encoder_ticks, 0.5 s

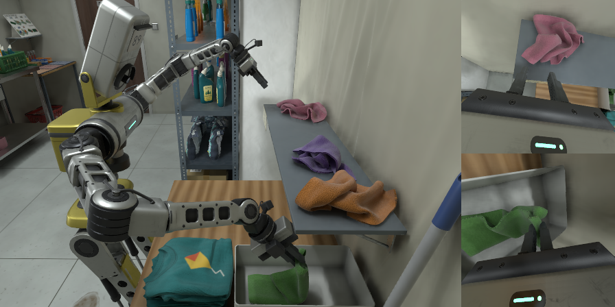R joints 91 58 -107 89 -121 39 -41, 613 -344 960, 68 0 -73, 73 0 68, 9. L joints 126 57 -99 90 -91 74 30, 564 308 1256, 67 -5 -74, -8 -100 0, 41. Torso joints 444. Base. Camera 462 -931 1559, -3 89 -45, 100 3 -1
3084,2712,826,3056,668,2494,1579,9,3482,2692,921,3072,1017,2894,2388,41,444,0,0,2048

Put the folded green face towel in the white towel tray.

3033,2632,831,2921,680,2427,1556,5,3483,2692,921,3073,1017,2894,2388,41,444,0,0,2048
